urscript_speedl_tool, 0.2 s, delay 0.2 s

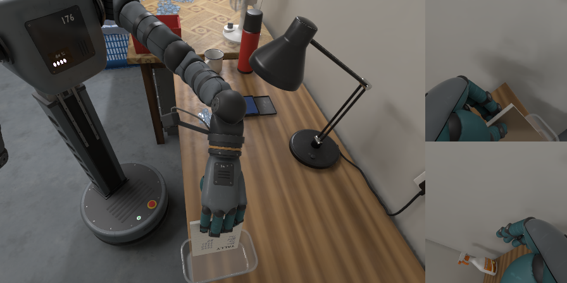R -301 318 120, 98 -9 16, 18 18 -97, 96, tips 15 -12 123, 21 106 124, 4 106 125, -13 107 122, -28 104 102. L 8 453 179, -9 97 -22, -1 22 98, 0, tips 16 -41 123, 21 -57 126, 5 -56 125, -12 -53 122, -28 -53 109. Camera 652, 3 76 64, 100 -4 0

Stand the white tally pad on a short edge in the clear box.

speedl(in_tool([0.000, -0.002, 0.000, 0.00, 0.00, 0.00]), a=5) # right
rq_move(0) # right
set_thumb([0.000, 0.000, 0.000]) # right
set_index([0.000, 0.000, 0.000]) # right
set_middle([0.000, 0.000, 0.000]) # right
set_ring([0.000, 0.000, 0.000]) # right
set_little([0.000, 0.000, 0.000]) # right
speedl(in_tool([-0.002, 0.045, 0.079, -0.01, -0.01, -0.03]), a=5) # left
rq_move(255) # left
set_thumb([0.000, 0.000, 0.000]) # left
set_index([0.000, 0.000, 0.000]) # left
set_middle([0.000, 0.000, 0.000]) # left
set_ring([0.000, 0.000, 0.000]) # left
set_little([0.000, 0.000, 0.000]) # left
